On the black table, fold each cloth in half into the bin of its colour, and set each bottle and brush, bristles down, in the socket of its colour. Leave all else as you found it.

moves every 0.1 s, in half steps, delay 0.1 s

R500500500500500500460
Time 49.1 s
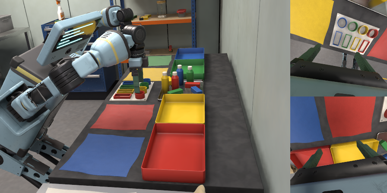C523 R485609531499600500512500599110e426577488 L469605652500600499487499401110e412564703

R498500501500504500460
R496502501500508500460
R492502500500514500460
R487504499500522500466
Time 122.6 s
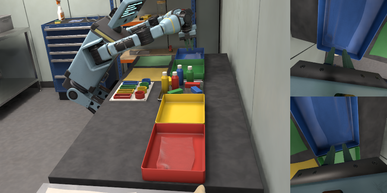C523 R568630737513599497597487482024e494592704 L577628788513599498402513518024e515594839

hold
hold
hold
hold
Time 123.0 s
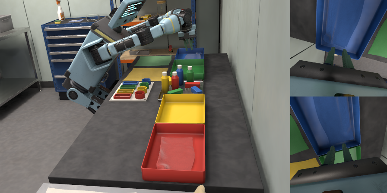C523 R567630738512599498598488482024e494592704 L576628788512599498402512518024e515594839

R490500503500500500518 L490500501500500500518
R478500504501500502500 L478500504501500502500
R464500506501500504500 L464500506501500504500
R453502509501500504500e485486463 L453500509499500504500
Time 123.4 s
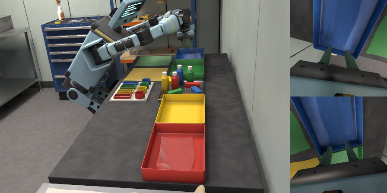C523 R564630738511599498598489482042e493592701 L573628789511599498402511518042e515594842

R443504510502500506500e484488459 L441504511499500504500
R435504512502500506500 L433504513502500506500
R433508513502500506500 L432506511502500508500
R433508513502500508500 L432508511500500508500e494502543
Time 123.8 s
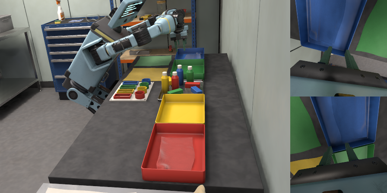C523 R551631741508600499598492482042e490590692 L560629791508600499402508518042e515594852

R433510513500500508500 L433510513500500506500e493500541
R433510513500500506500 L435510512502500506500e493502535
R435510512502500506500 L434510510502500508500e495502526
R437512512502500508500 L434510510500500508500e494502529
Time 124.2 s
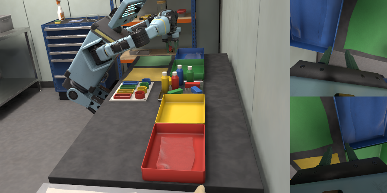C523 R534633744503600499598497482042e486590684 L543631794503600500402503518042e513595862

R435514512 L432512511e492502531
R432516515 L430516511
R425518515 L427516512
R425520515 L425520513
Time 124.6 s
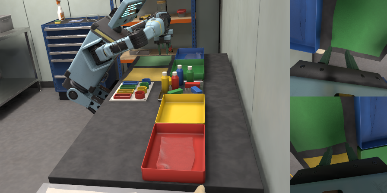C523 R521636746501600500598499482042e484590680 L530634796501600500402501518042e512595868

R427524514e489498482 L425524513
R431528513e489496484 L430528511
R443532510 L442530508
R458534508 L456534506
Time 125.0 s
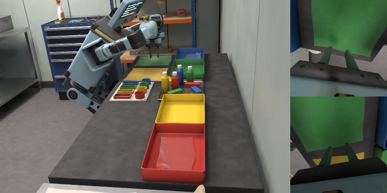C523 R505641749501600500598499482042e482590676 L514640799501600500402501518042e510597874

R476538505 L476536505e499510511
R490538503 L492538502
R498534501 L498534501
R500528500 L500528500
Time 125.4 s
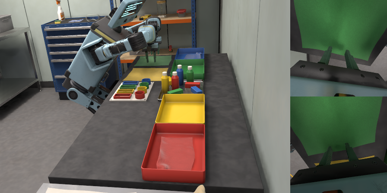C523 R500649750500600500598500482042e483593675 L509648800500600500402500518042e510600876

R500518500 L500518500
R500512500 L500512500
R502508499 L500508500
R502508499 L500508500
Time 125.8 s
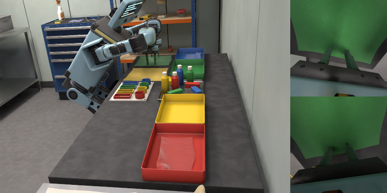C523 R500653750500600500598500482042e483595675 L509652800500600500402500518042e511602876

hold
hold
R500506500500500500497 L500504500500500500497
hold
R502506499499498498497
